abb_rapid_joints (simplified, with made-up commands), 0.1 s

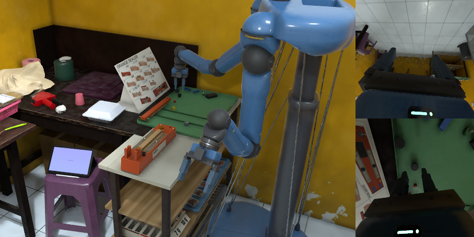R joints 36 41 57 0 -98 -130, 553 -564 73, 0 1 -100, -100 -7 0, 36. L joints 66 -7 145 0 -104 0, 227 543 199, 23 52 -82, -91 41 0, 94. Torso joints 620. Base. Camera 44 1523 932, 21 -87 -45, -97 -25 2
T_ROB_R: MoveAbsJ [36.5,41.4,56.9,0.4,-98.4,-130.3], v10, fine, tool0;
T_ROB_R: g_MoveTo 36.0;
T_ROB_L: MoveAbsJ [65.9,-6.6,145.1,0.1,-104.0,0.2], v10, fine, tool0;
T_ROB_L: g_MoveTo 94.0;
Set_torso [620.1];
Set_base [0.0,0.0,0.0];

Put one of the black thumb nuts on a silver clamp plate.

T_ROB_R: MoveAbsJ [36.5,41.4,56.4,0.4,-97.9,-130.3], v20, fine, tool0;
